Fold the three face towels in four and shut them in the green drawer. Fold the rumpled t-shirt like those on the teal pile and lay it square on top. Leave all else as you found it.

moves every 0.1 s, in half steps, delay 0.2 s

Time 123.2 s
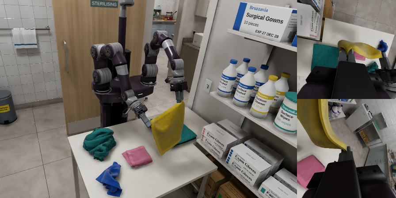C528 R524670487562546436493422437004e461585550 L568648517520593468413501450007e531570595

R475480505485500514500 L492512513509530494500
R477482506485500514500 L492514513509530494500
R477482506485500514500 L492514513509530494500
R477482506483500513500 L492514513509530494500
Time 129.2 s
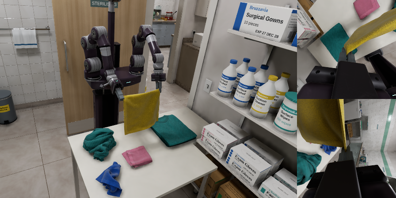C528 R480658533549537421519407468004e429575600 L539658570515596476404520521007e505571639

hold
R491502517e501496504 L489502516502500500500
R480506533502500500500e504490503 L480506533506500503500e497498506
R470508549504500503500 L468508549509500506500
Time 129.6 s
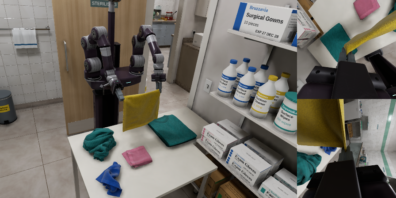C528 R479659534548538421519407468004e429575600 L539659570514596477404519521007e505571639

R464510560504500503500 L463510558511500506500
R462514564504500503500 L460512564511500506500
R462514562504500503500 L460512564513500508500
R463516558504500503500e500496508 L463514558513500508500e498464502
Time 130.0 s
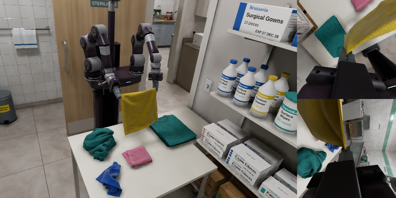C528 R473661544548540422521408466004e428573603 L533661580511598483404515522007e503569643

R468520553504500503500e501498506 L466520553513500508500e501462492
R473530544504500503500 L471530545513500508500e502486490
R477534536504500503500e559518487 L477536538513500507500e503500494
R485526524504500503500e548510485 L480550531513500507500e511510472
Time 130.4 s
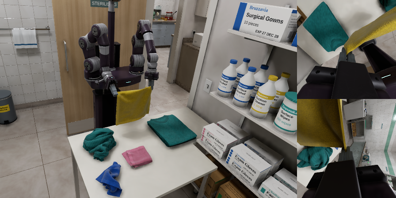C528 R466665556547543423522410463004e428572606 L525665592505600491403507523007e501564646

Re517506497 L488556522511500508500
L492536513
L497510506
hold
